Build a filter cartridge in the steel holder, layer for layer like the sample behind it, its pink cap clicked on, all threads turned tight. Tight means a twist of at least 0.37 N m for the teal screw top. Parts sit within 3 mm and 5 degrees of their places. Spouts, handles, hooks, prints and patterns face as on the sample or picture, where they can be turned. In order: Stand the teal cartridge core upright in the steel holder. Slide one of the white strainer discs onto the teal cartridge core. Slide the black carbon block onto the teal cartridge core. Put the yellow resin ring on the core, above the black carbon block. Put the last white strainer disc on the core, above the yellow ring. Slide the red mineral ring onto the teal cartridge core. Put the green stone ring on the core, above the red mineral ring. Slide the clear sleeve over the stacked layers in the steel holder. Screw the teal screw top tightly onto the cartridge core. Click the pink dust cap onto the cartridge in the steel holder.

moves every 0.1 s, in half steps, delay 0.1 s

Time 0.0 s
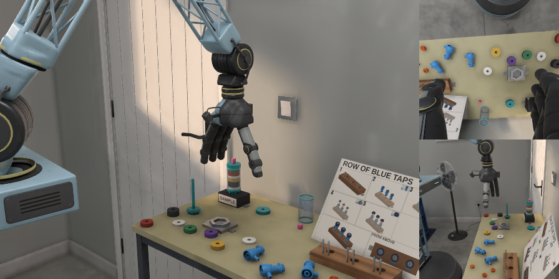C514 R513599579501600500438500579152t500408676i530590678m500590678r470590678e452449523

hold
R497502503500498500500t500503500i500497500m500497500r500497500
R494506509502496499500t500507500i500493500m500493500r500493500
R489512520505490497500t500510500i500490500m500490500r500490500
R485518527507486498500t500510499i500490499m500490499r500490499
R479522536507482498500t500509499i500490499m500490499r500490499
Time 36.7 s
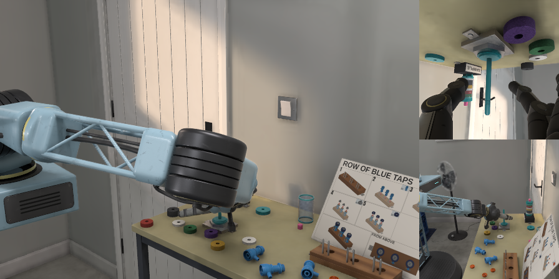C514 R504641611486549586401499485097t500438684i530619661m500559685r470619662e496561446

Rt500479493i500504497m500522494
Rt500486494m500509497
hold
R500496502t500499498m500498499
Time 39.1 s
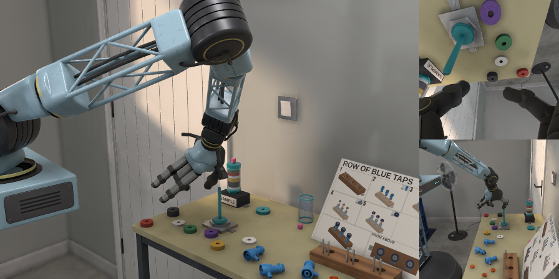C514 R484632616473589537417498445051t500458668i530625657m500532660r470624657e501504495

R473530508482486488500t500510490
R473530508482486488500t500506499i500498502m500492497r500498502
R473530508482484488500t500495505i500499500m500499500r500501500
R473534508482484488500t500497499
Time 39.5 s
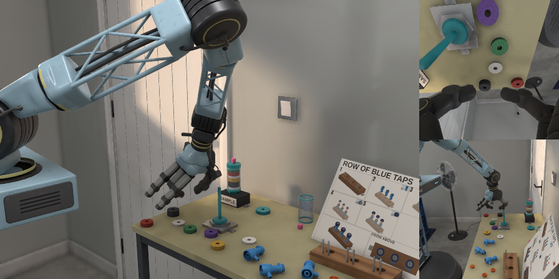C514 R478638617477594524423498437038t500466660i530624658m500527659r470624657e499499511

R475536508483484486500t500501497i500501499
R473538508483486486500t500504497
R478538505485486486500m500501500
R483536504489488487500t500503500i500503497r500501499
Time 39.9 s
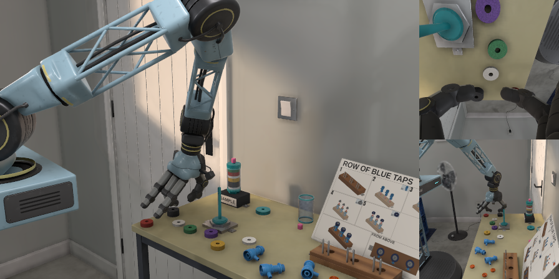C514 R474645618483598513429497430040t500466658i530622659m500529660r470624658e497497524

R485534504490490489500i500503497
R489530503494492492500t500501500
R494524501
R498516500r500502498
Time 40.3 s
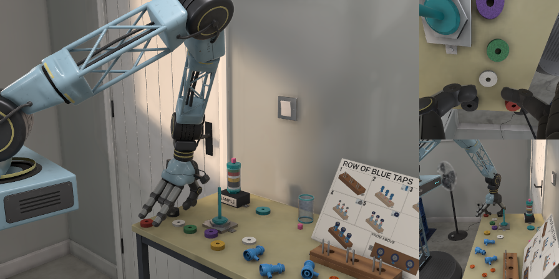C514 R472651619489599506433497426038t500468658i530622659m500530660r470623658e494497537

hold
hold
hold
hold
R500510500498500500500
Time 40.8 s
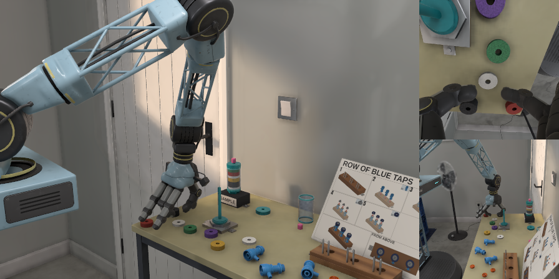C514 R472653619489599506433498426038t500468658i530622659m500530660r470623659e494498539

R498520501
R498532501
R498536501
R498534500
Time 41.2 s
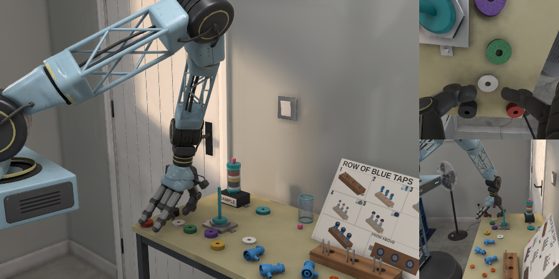C514 R471656619489599505433497426038t500468658i530622659m500530660r470623659e494500541

R498524501
R500512502
R500504500
hold
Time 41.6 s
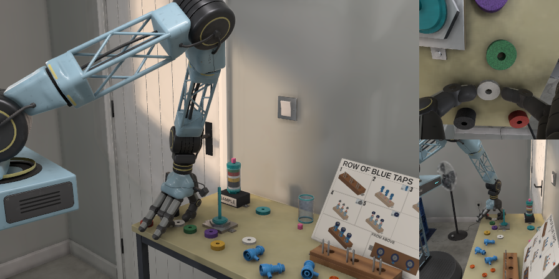C514 R471661619489599505433497426038t500468658i530622659m500530660r470623659e495503544

Rt500503500i500502498m500497500r500502498
Rt500505500m500495500
Rm500495500
Rt500499500i500503497m500499500
Rt500500499i500502498m500496498r500501499
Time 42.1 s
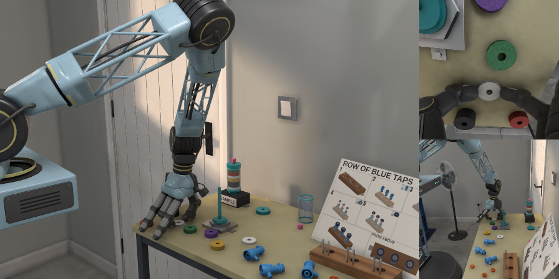C514 R471661619490599506433497426033t500471658i530621660m500528660r470622659e495503544

Rt500501499i500497502m500495498r500497503
Rt500503499i500495504m500495498r500494505
Ri500495504r500493506
Rt500504499i500497502r500494505
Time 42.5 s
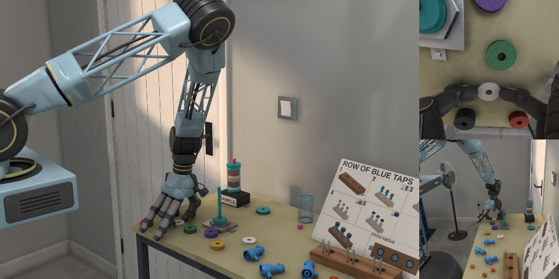C514 R471661619490599505433497426033t500470658i530615665m500526660r470619662e495503544

Rm500496499r500495504
Ri500499500
R500498500
R500486502500506500500
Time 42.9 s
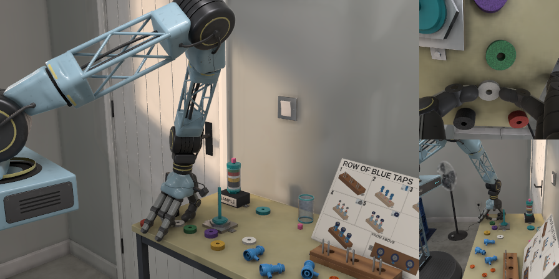C514 R471661619489599505433497426032t500471658i530611668m500526660r470612667e495503544

R501468502500514500500
R501450502502522500500m500496499r500499500e487462478
R502440499502526500500i500504497
R503430497500532500500t500503499
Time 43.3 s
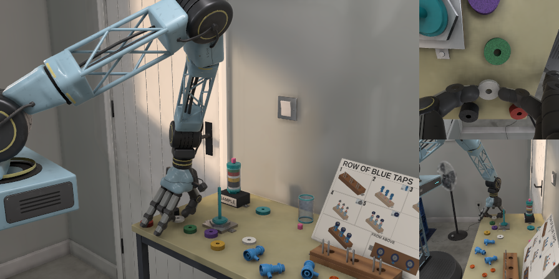C514 R471656620490599506427497431029t500472658i530606672m500525659r470611669e493498542

R502424499500536500500m500495499
R504422499500538500500
R507424498500540500500m500495498
R509426498500540502500
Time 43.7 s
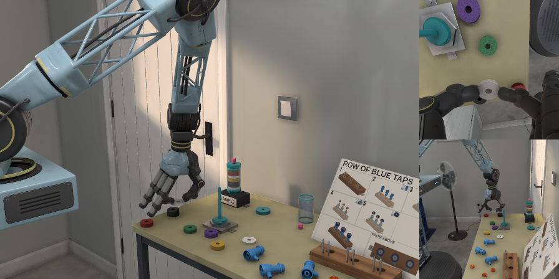C514 R472641619492599509413498451029t500472658i530605672m500524660r470605672e487485537

R511426498500540502500
R515430497500540502500
R517432498500540500500
R521434497500540500500
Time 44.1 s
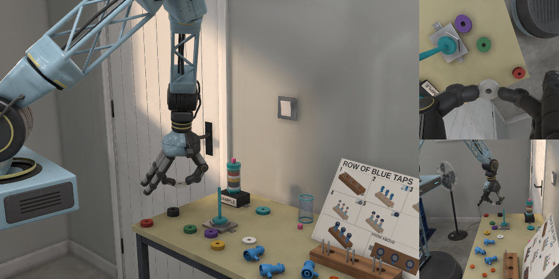C514 R474626619494599511403497477029t500472658i530605672m500524660r470605672e478473532

R528436494500538500500
R539444493500538500500
R549454493498540500500
R562478492498540500500
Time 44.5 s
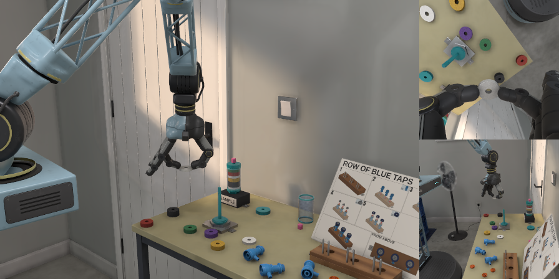C514 R481613618498599513400497508029t500472658i530605672m500524660r470605672e469463527

R568500490500540500500
R569528488500540500500e519518507
R564542489500540500500e522524518
R555554493500536500500
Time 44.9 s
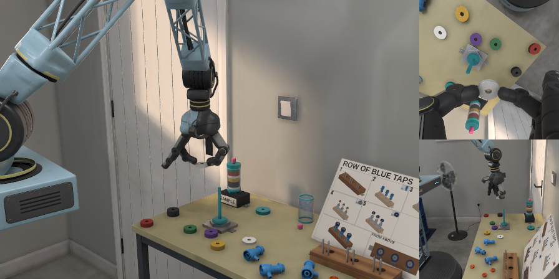C514 R492612616501599513405497532029t500472658i530605672m500524660r470605672e470464527

R547558495500532498500
R532552495500520498500
R519540496
R509522496500502498500
